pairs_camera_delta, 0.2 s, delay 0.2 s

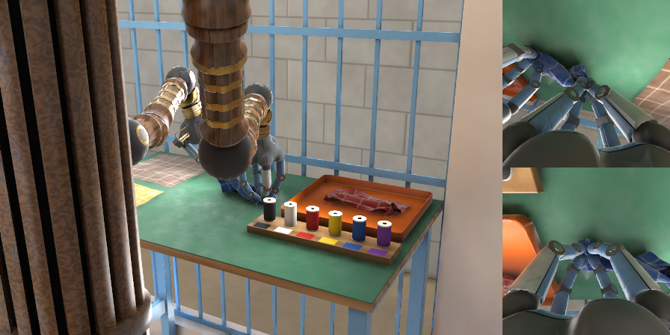R 31 77 1632, 6 92 39, -25 -37 90, 15, tips 0 -16 179, 16 0 180, 0 18 180, -16 -1 179. L -103 4 1710, 33 87 37, -90 40 -13, 0, tips 0 8 183, 10 0 184, -1 -10 184, -10 -1 182. Base. Camera 618, -2 -94 -33

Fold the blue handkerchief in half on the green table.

R: position x=+0 y=+0 z=+0 grip=-15 thumb thumb_x=+0 thumb_y=+10 thumb_z=+0 index index_x=-6 index_y=+0 index_z=-1 middle middle_x=-1 middle_y=-11 middle_z=-1 ring ring_x=+9 ring_y=+0 ring_z=+0 | L: position x=+0 y=+0 z=+0 thumb thumb_x=+0 thumb_y=-34 thumb_z=-22 index index_x=-49 index_y=-1 index_z=-34 middle middle_x=+1 middle_y=+46 middle_z=-34 ring ring_x=+42 ring_y=+0 ring_z=-33 | base forward=+0 left=+0 turn_left=+0.0
